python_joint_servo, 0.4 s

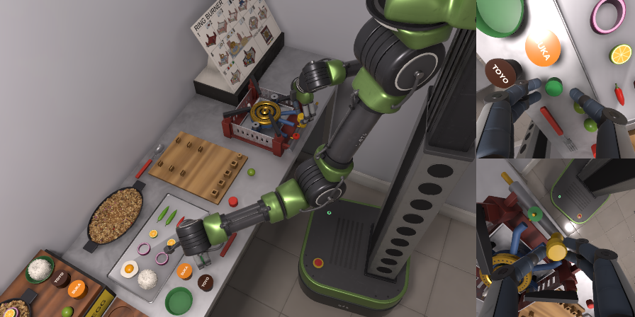R joints -43 -21 122 -38 -97 -99, 306 -93 969, -3 4 -100, -72 70 5, 24, tips 0 -21 145, 12 20 147, -12 20 146. L joints 37 13 74 37 -83 94, 494 462 891, -3 4 -100, 71 -70 -5, 43, tips 0 31 145, 12 -30 147, -12 -30 147. Torso joints 786. Base. Camera 134 847 2011, 26 -54 -80, -95 -31 -9
right.servo_j([-0.752, -0.360, 2.133, -0.658, -1.694, -1.724])
right.gripper.move(0.024)
right.move_thumb(0.000, -0.021, 0.145)
right.move_index(0.012, 0.020, 0.147)
right.move_middle(-0.012, 0.020, 0.146)
left.servo_j([0.653, 0.235, 1.289, 0.650, -1.442, 1.647])
left.gripper.move(0.043)
left.move_thumb(0.000, 0.031, 0.145)
left.move_index(0.012, -0.030, 0.147)
left.move_middle(-0.012, -0.030, 0.147)
torso.move(0.786)
base.move(0.000, 0.000, 0.000)

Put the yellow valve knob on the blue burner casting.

right.servo_j([-0.754, -0.362, 2.119, -0.659, -1.681, -1.713])
right.gripper.move(0.008)
right.move_thumb(0.000, -0.014, 0.143)
right.move_index(0.012, 0.011, 0.144)
right.move_middle(-0.012, 0.013, 0.144)
left.move_thumb(0.000, 0.031, 0.146)
left.move_index(0.012, -0.029, 0.146)
